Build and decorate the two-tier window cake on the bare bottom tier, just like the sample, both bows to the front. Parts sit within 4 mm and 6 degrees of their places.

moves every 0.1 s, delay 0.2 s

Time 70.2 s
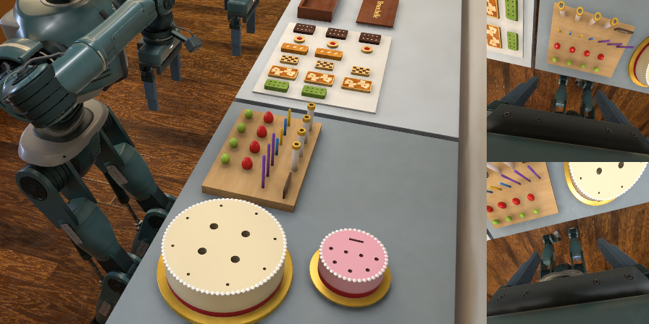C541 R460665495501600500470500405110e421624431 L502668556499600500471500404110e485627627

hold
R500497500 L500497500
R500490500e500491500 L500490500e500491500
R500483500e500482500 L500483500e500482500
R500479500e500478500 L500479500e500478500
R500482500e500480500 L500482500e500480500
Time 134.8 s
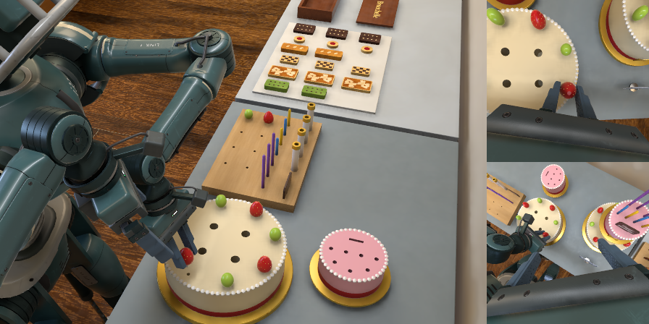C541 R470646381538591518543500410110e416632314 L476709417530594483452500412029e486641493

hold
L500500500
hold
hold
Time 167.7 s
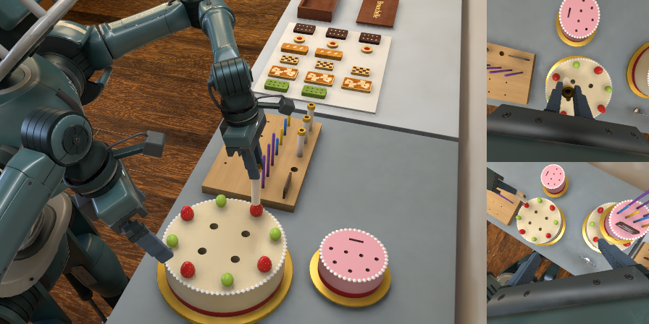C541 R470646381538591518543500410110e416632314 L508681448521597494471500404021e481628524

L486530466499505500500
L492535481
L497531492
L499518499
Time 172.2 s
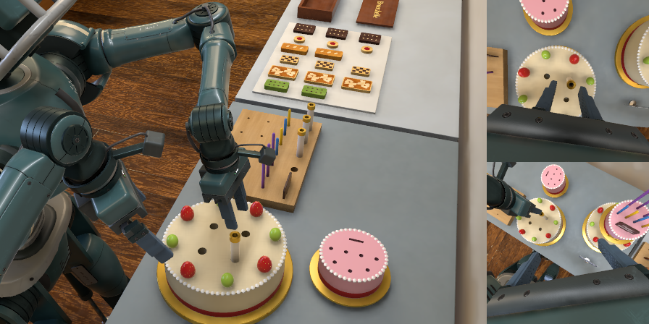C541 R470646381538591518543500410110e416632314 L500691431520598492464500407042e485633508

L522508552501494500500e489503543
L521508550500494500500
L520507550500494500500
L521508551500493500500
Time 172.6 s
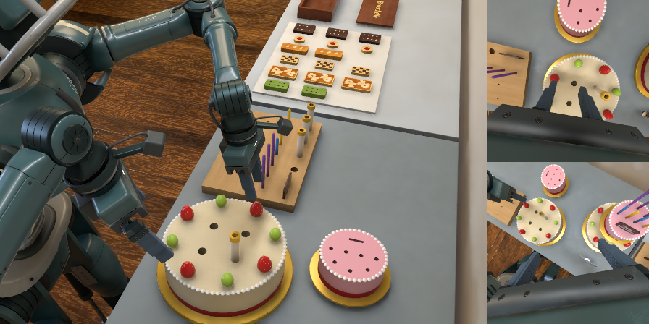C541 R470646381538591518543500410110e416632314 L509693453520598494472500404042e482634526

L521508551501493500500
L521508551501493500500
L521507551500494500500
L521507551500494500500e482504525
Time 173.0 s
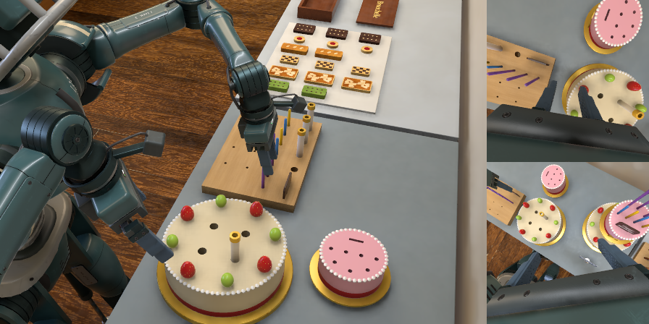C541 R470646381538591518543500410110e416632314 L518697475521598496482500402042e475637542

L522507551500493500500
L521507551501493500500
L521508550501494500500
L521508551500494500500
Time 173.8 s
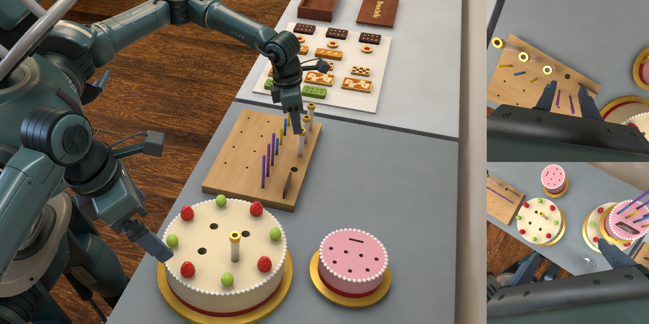C541 R470646381538591518543500410110e416632314 L535703519520598500501500400042e462643559

L505521512500498499500e500503500
L502512504e501500499
L501502500
hold
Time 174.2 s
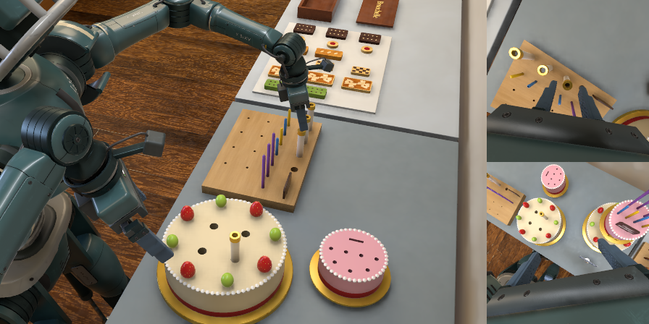C541 R470646381538591518543500410110e416632314 L539711529521598501506500400042e461645560

hold
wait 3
L500505500
L500511500
L500516499
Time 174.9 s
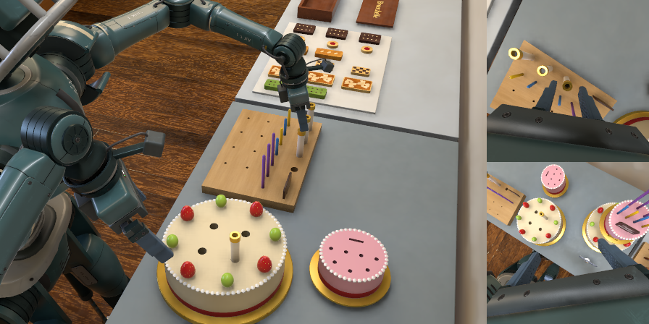C541 R470646381538591518543500410110e416632314 L539711529521598501506500400042e461645559

L500518499
L500516500
L500512500
hold
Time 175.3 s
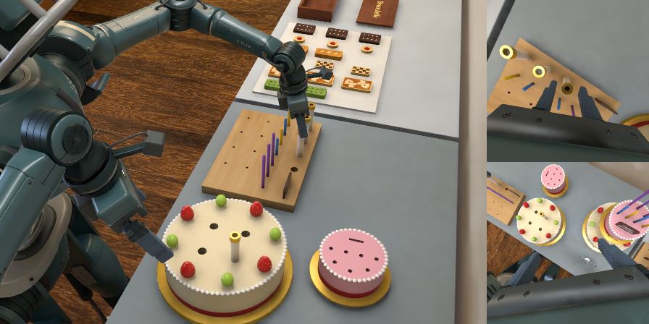C541 R470646381538591518543500410110e416632314 L539717529521598501506500400042e462648559

L500502500
hold
L500500500500500500475
hold
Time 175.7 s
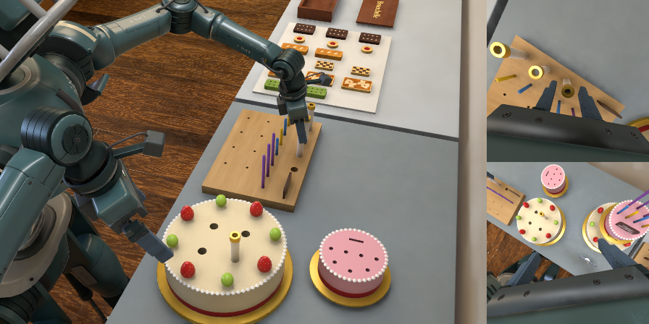C541 R470646381538591518543500410110e416632314 L539720529521598501506500400042e462649559

hold
hold
hold
hold
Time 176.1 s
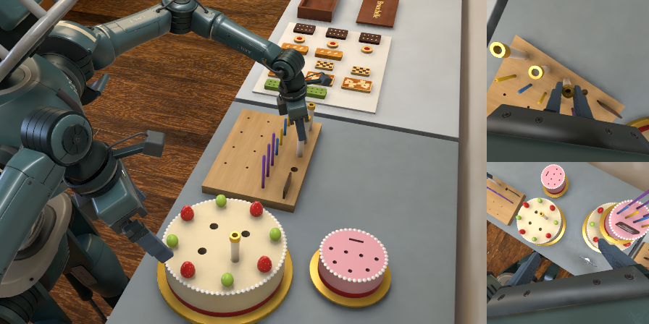C541 R470646381538591518543500410110e416632314 L539720529521598501506500400021e462649559

L500499500500500500495
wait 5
L500491500
L500482499
L497473495500501500500
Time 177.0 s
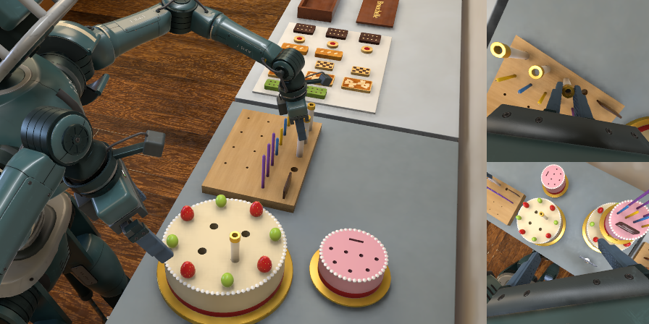C541 R470646381538591518543500410110e416632314 L539720529521598501506500400021e462649559

L494471487500502500500
L488473472500503500500
L482478458500505500500
L479481452500506500500
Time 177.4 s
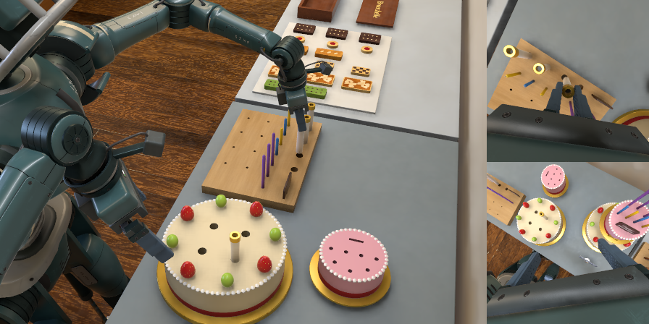C541 R470646381538591518543500410110e416632314 L538710526521598501504500400021e461645560

L479482451500507500500e508488491
L479483451500506500500
L479483451500506500500
L479482451499507500500
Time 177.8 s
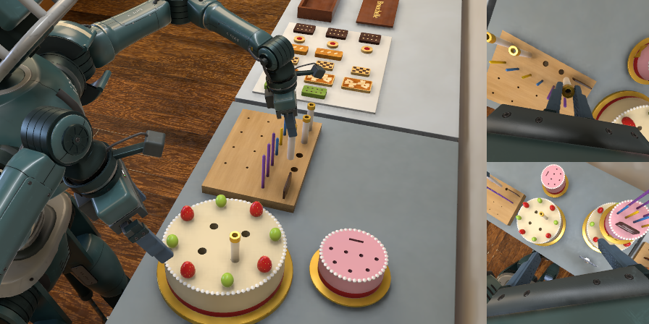C541 R470646381538591518543500410110e416632314 L530701507522598500496501400021e463641557

L479482452499507500500
L479482451500506500500
L479482451500506500500e516486474
L478483451500506500500e515485472
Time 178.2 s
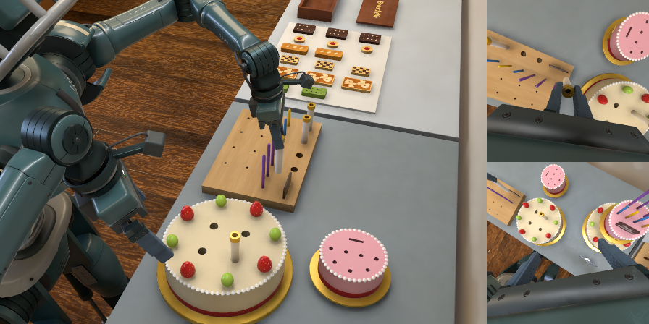C541 R470646381538591518543500410110e416632314 L521693486522598497486500401021e469637550

L478483451499506500500e515486469
L478484451499506500500e514487467
L480488452500506499500
L481505457500506500500
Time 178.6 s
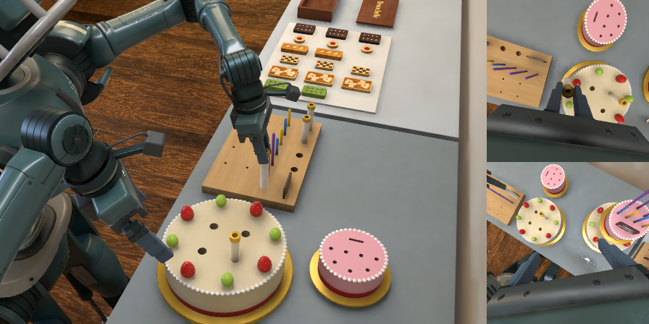C541 R470646381538591518543500410110e416632314 L512686465522597496478501403021e476631538

L484522464499505500500
L491531478499503500500
L496529491
L499518498
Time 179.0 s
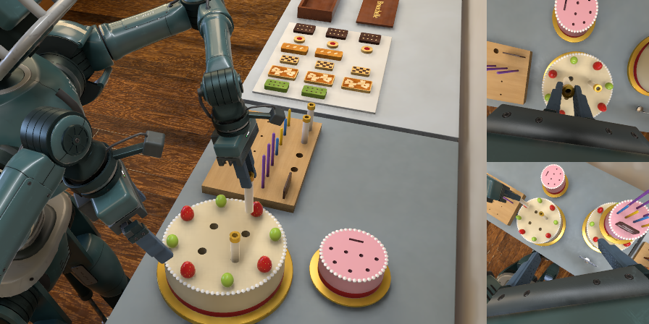C541 R470646381538591518543500410110e416632314 L504687447522597494470501405021e481630524

L500507500
hold
hold
hold
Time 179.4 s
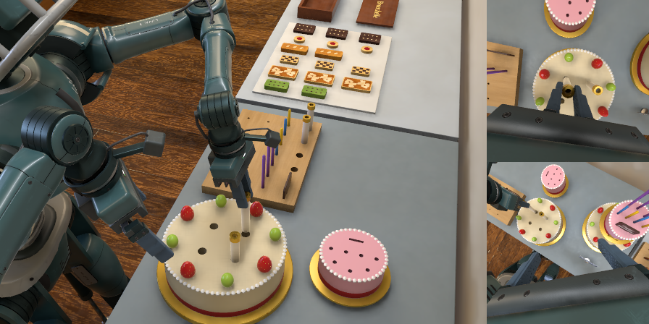C541 R470646381538591518543500410110e416632314 L503696444522597493469500405021e483634521

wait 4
L500501500
L500503500501500501500
L500505500501500502500
L500506500
L500506500
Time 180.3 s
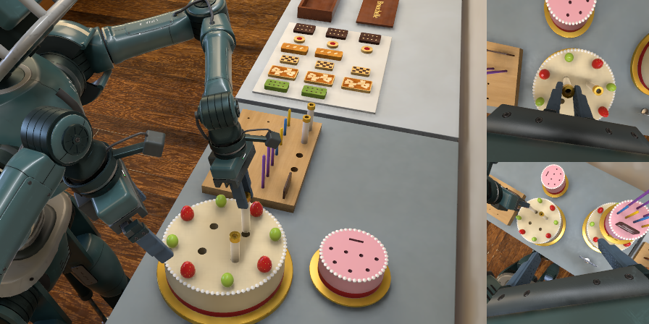C541 R470646381538591518543500410110e416632314 L503696444522597494469501405021e483634521

L500506500
L500506500
L500506500
L500506500
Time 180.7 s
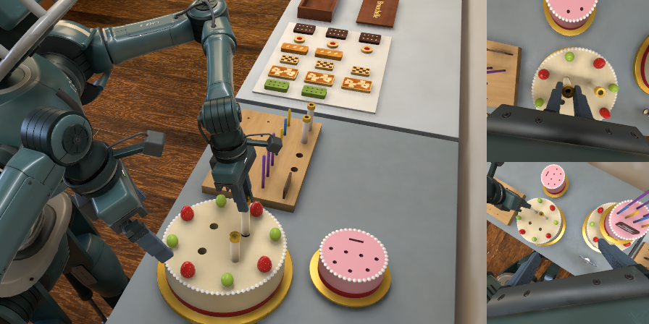C541 R470646381538591518543500410110e416632314 L503699444520598494469501405021e483635521

L500506500
L500505500
L500505500
L500506500
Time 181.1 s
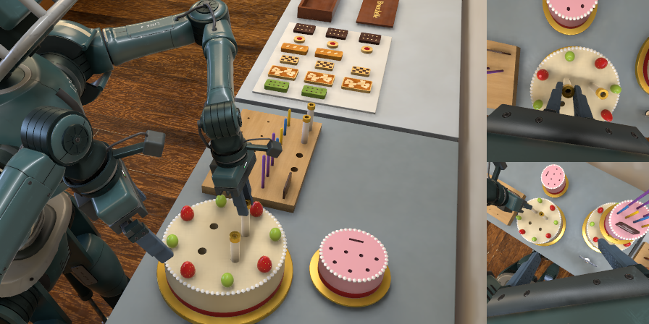C541 R470646381538591518543500410110e416632314 L503701444521598494469501405021e484637521

L500506500
L500506500
L500506500
L500506500
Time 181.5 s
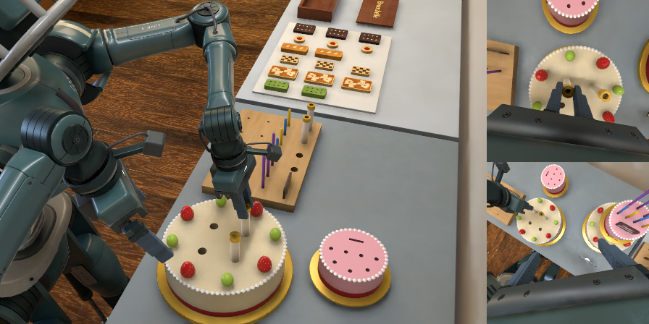C541 R470646381538591518543500410110e416632314 L503704444520598494469501405021e484638521

hold
L500501500
hold
hold
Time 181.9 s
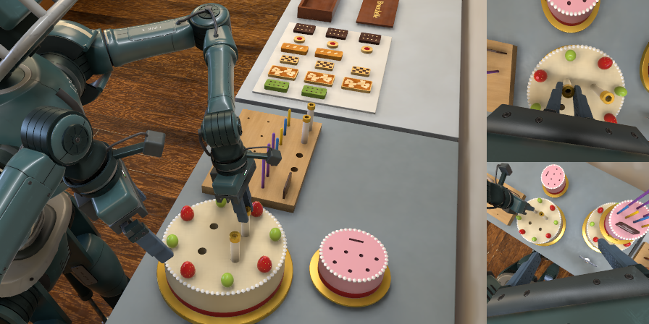C541 R470646381538591518543500410110e416632314 L503706444520598494469501405021e484639520

L500500500500500500510
L500500500500500500509
hold
hold
L500497500500500500506
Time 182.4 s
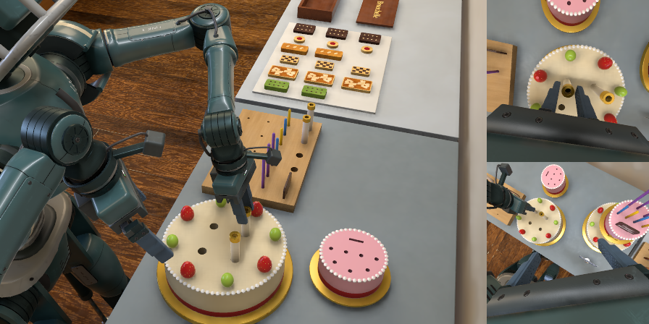C541 R470646381538591518543500410110e416632314 L503706444521598494469501405030e484639520

L500487500
L500475501500500500512
L501465503
L504464510500499500500
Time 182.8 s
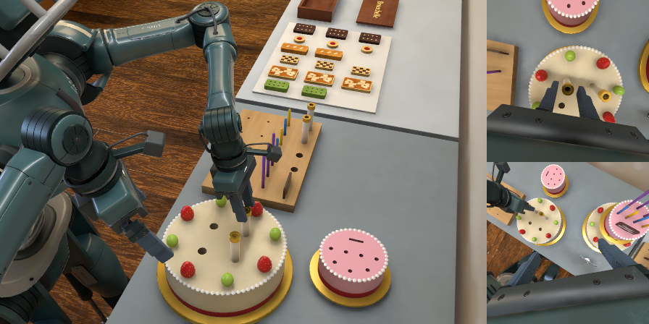C541 R470646381538591518543500410110e416632314 L503702444520598494469501405040e484638521

L512479528500496500500e490488524
L518496543500495500500
L521505550500494500500
L521507550500494500500
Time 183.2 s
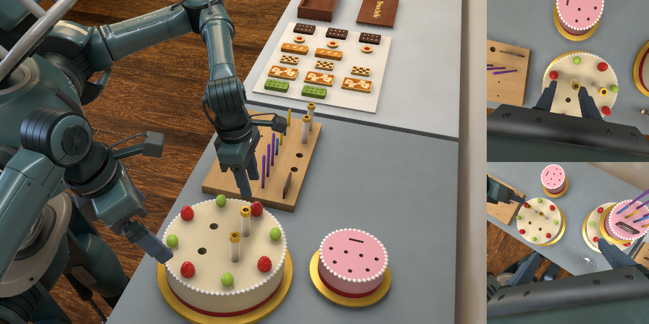C541 R470646380538591518543500410110e416632314 L507691452521598495472501404043e481632526

L521508549500494500500
L521508550501494500500
L521508550501494500500
L521508550500494500500e483506524
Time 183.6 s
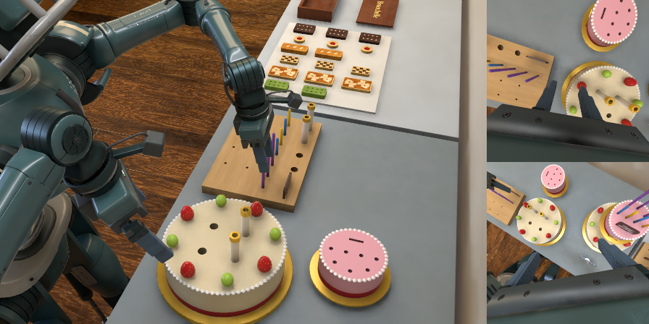C541 R470646381538591518543500410110e416632314 L515694474521598496481500402043e474635542

L521508549500494500500e483505522
L521507550500493500500e484505519
L521507550500493500500
L521507550501494500500
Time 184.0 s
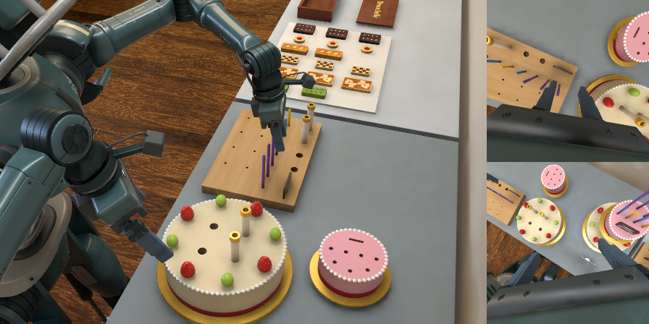C541 R470646381538591518543500410110e416632314 L524697495521598498490500401043e467638553

L521508549501494500500
L521508549500494500500
L521507549500494500500
L520508549501494500500
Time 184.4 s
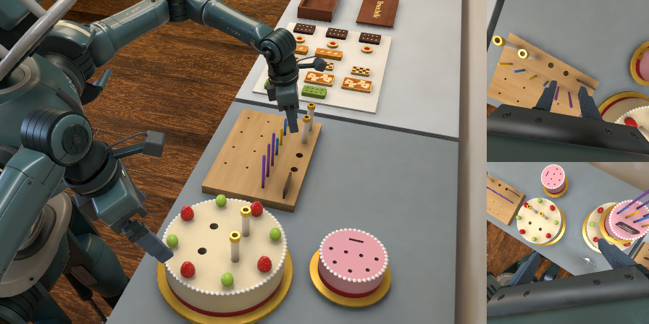C541 R470646381538591518543500410110e416632314 L533701517521598500499500400043e461641559

L520509549501494500500
L518512544500495499500
L512518528500496499500e503505498
L505521513e503505498
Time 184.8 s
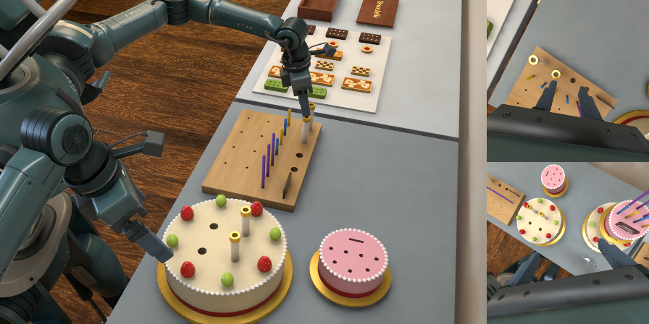C541 R470646381538591518543500410110e416632314 L541704538520598502508500400043e460644561

L502513503e503503498
hold
hold
hold
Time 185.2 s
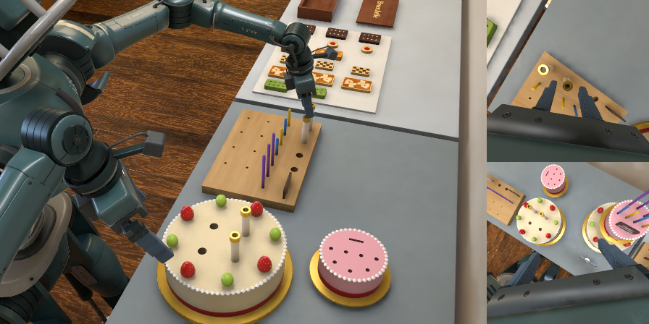C541 R470646381538591518543500410110e416632314 L544711544521598502510500401043e461646560

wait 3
L500505500
L500511500
L500517499
L500518499
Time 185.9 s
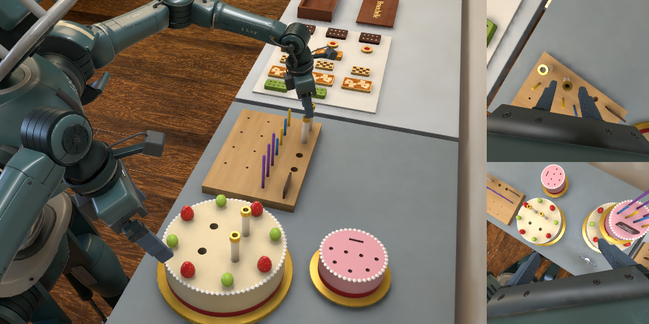C541 R470646381538591518543500410110e416632314 L544711543521598502510500401043e461646560

L500516500
L500512500
L500506500
hold
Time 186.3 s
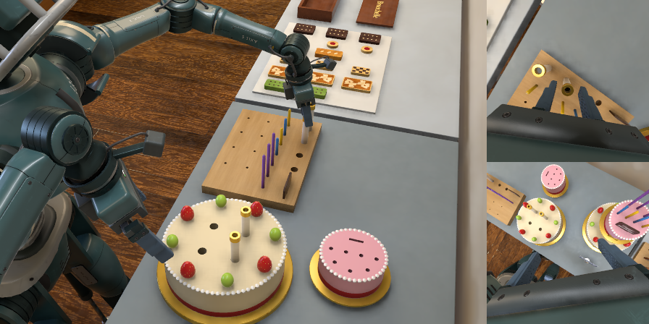C541 R470646381538591518543500410110e416632314 L544719543521598502511500401043e461649559

hold
L500500500500500500475
hold
hold
hold
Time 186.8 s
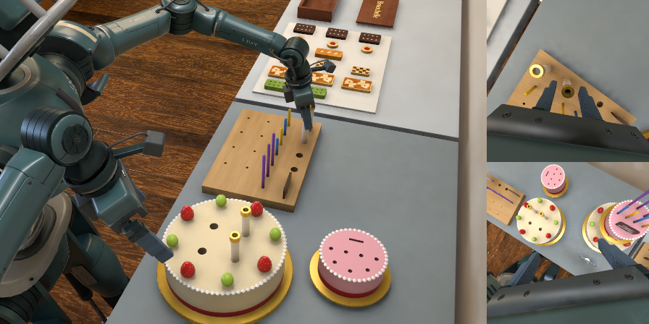C541 R470646381538591518543500410110e416632314 L544720543521598502510500401041e462650559

hold
hold
hold
L500500500500500500495
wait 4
L500491500
L500481500
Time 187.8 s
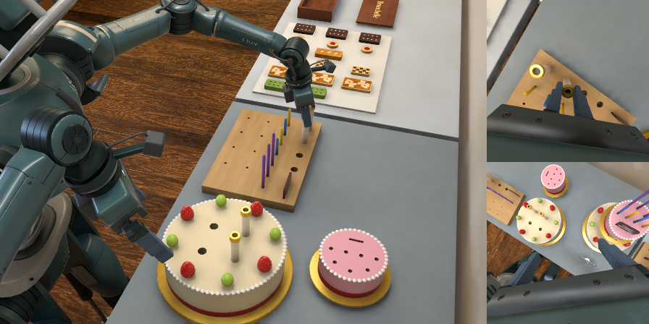C541 R470646381538591518543500410110e416632314 L544720543521598502510500401021e462650559

L499471499
L499464498
L496456494500501500500
L492451487500502500500
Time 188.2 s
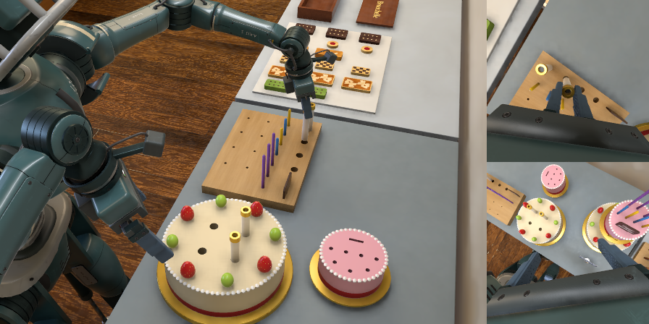C541 R470646381538591518543500410110e416632314 L543711543521598502510500401021e461647560

L487453478500503500500
L483459469500504500500e496482501
L479470462500505500500
L475479456500506501500
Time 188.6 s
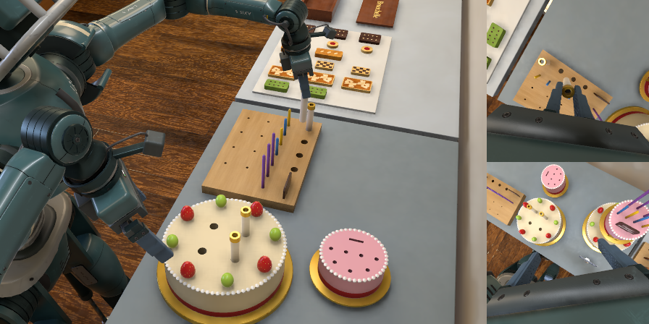C541 R470646381538591518543500410110e416632314 L539691536522598502507500400021e458641562

L473487453500507501500
L472493452499507500500
L473497452499506500500
L472498451499507500500
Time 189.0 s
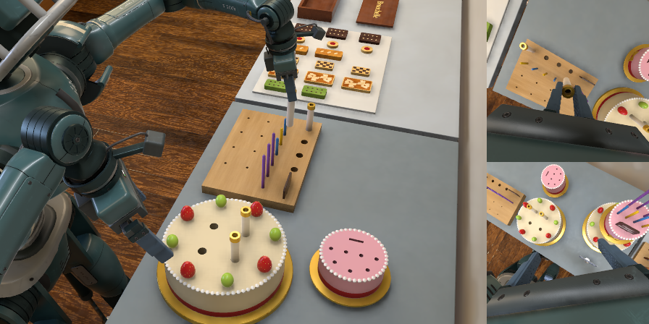C541 R470646381538591518543500410110e416632314 L529683517521598500497501400021e458636561

L472498451500507500500e511491488
L472497451500507500500e513489485
L472497451499507500500e515490482
L472498451499507500500
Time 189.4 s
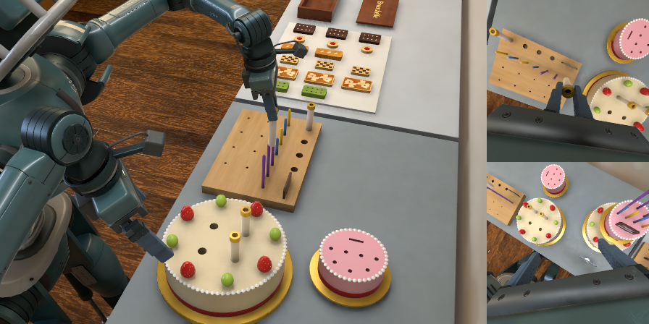C541 R470646381538591518543499410110e416632314 L517682496522597498488501401021e461634558

L473497451500507500500
L472497452500507500500
L472497452499507500500
L472497451499507500500e517487465
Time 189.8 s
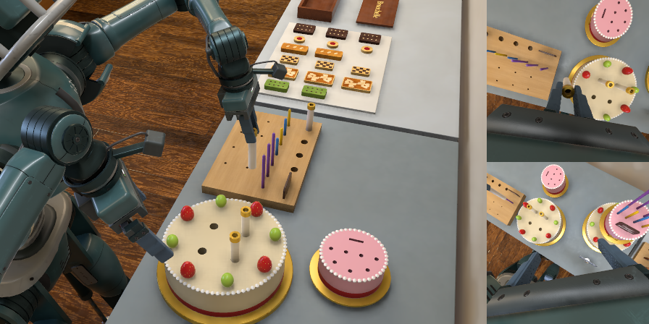C541 R470646381538591518543500410110e416632314 L505680475522597496478501403021e468629549

L472498452500506500500
L472498452500506500500
L472500452499507500500
L473505453499507500500
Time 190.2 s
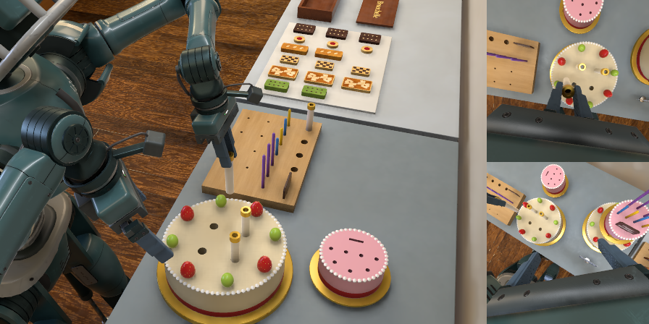C541 R470646381538591518543500410110e416632314 L493679454522597494468501405021e476624534

L477520460500506500500
L482533468500505500500e510510465
L490536482e507512479
L496531493
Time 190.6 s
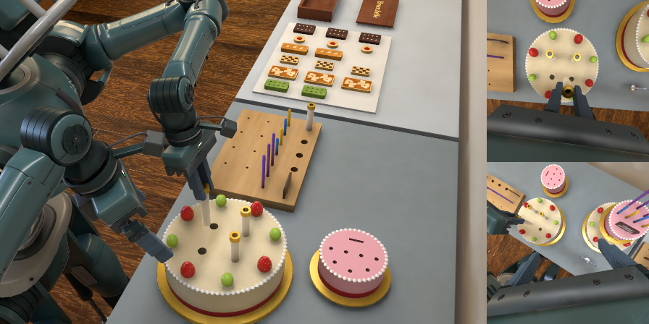C541 R470646381538591518543500410110e416632314 L483685435522597492460501409021e482623515

L499519499
hold
L500500501
hold
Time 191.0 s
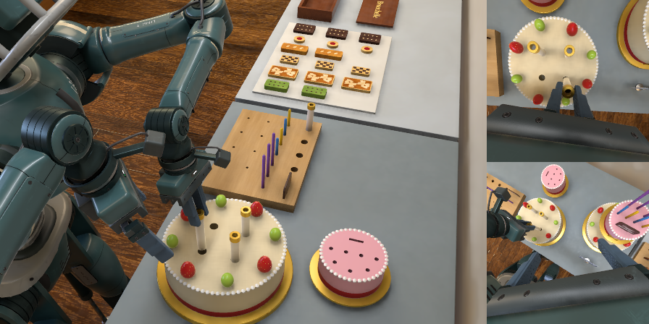C541 R470646381538591518543500410110e416632314 L481696432521597491458501409021e484628508

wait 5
L501500500
hold
hold
hold
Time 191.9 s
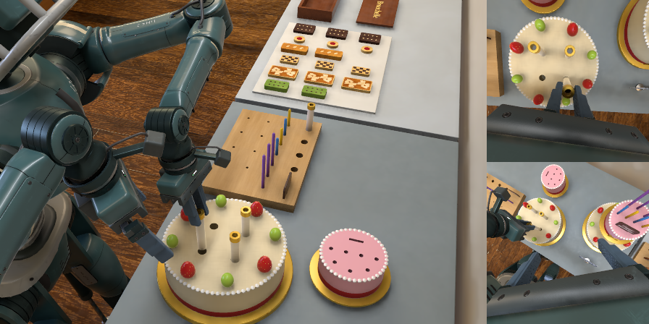C541 R470646381538591518543500410110e416632314 L481695432522597491458501409021e484628509

L500501500500500501500
L501503500
L501505500501500502500
L501506500
L500506500
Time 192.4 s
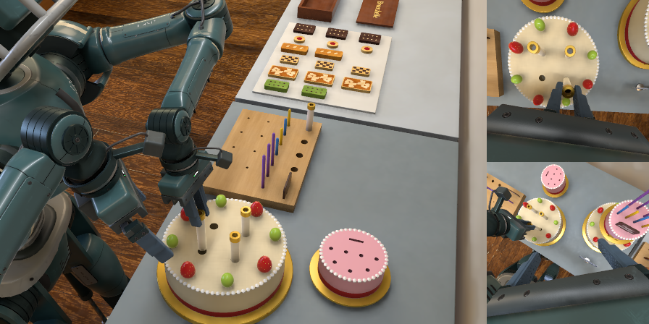C541 R470646381538591518543500410110e416632314 L481696432520597491458501409021e484629509

L499506500
L499505500
L500505500
L500506500
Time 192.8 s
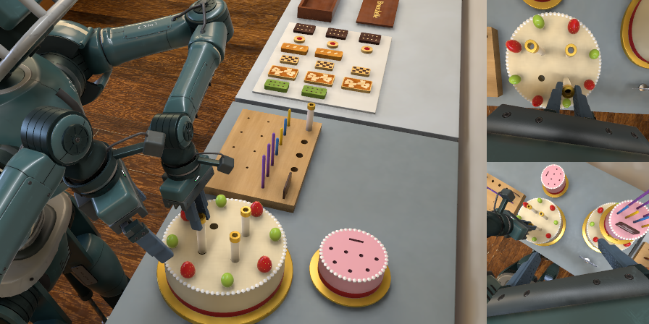C541 R470646381538591518543500410110e416632314 L481699432519598492458501409021e484630508

L500506500
L500506500
L500506500
L500506500
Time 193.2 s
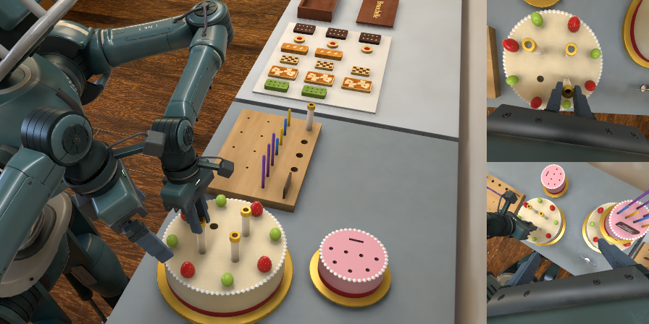C541 R470646381538591518543500410110e416632314 L481701432519598492458501409021e485632508

L500505500
L500505501
L500506501
L500506500
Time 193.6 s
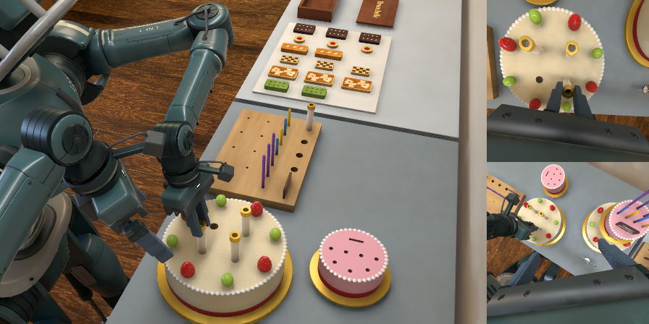C541 R470646381538591518543500410110e416632314 L481704432519598492458501409021e485633508

L500504500
hold
hold
hold
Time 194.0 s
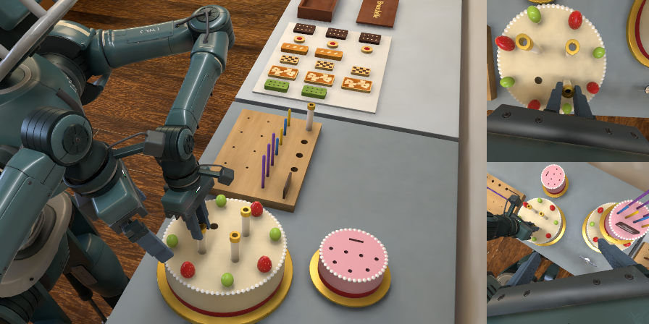C541 R470646381538591518543500410110e416632314 L481706432519598492458501409021e485634507

hold
L500500500500500500510
L500500500500500500509
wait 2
L500496500500500500506
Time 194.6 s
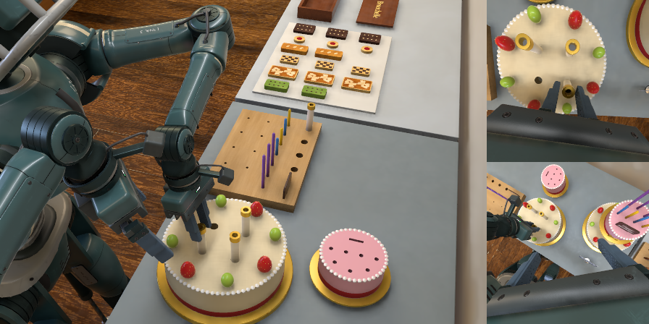C541 R470646381538591518543500410110e416632314 L481706432519598492458501409030e485634508

L500486500
L501474501500500500511
L502464503
L506465511500498500500
